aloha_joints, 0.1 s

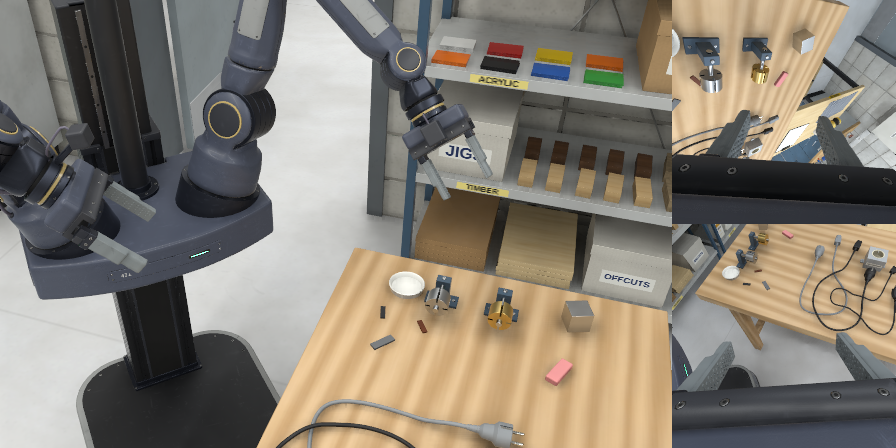R joints -19 3 -11 115 32 45 95, 413 -72 307, 28 68 -67, 94 -35 4, 110. L joints 39 -3 -1 119 39 14 56, 418 472 240, 70 18 -69, 41 69 59, 71. Torso joints 513. Camera 1224 -185 904, -71 37 -60, 45 89 0
[0.689, -0.051, -0.020, 2.071, 0.687, 0.239, 0.971, 0.65, -0.340, 0.049, -0.193, 2.012, 0.554, 0.788, 1.667, 1.00, 0.513]

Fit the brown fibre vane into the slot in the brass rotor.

[0.723, -0.005, 0.092, 2.046, 0.227, 0.187, 1.397, 0.58, -0.340, 0.050, -0.193, 2.011, 0.554, 0.789, 1.667, 1.00, 0.513]
